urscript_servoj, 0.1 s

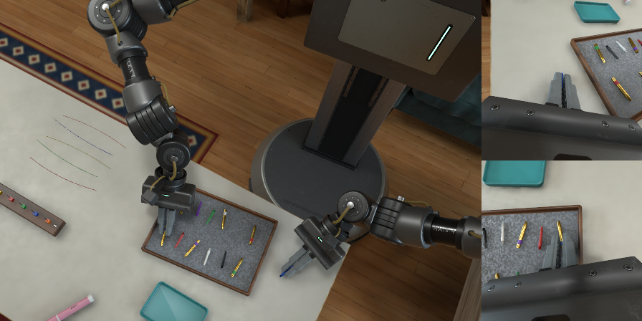R joints 63 53 -85 104 -40 -37 -72, 591 -304 22, 58 13 -80, 22 -98 0, 6. L joints 77 14 -128 104 8 -60 -75, 556 -8 18, 73 -40 -56, -48 -88 0, 4. Torso joints 714. Camera 826 -57 1033, -42 -14 -90, -41 91 5
servoj([1.0935, 0.9216, -1.4786, 1.8229, -0.7036, -0.6441, -1.2640]) # right
rq_move(242) # right
servoj([1.3370, 0.2405, -2.2346, 1.8087, 0.1370, -1.0395, -1.3073]) # left
rq_move(246) # left
set_torso([0.714])

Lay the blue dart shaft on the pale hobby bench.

rq_move(219) # right
servoj([1.3393, 0.2427, -2.2277, 1.8086, 0.1154, -1.0310, -1.3032]) # left
rq_move(218) # left
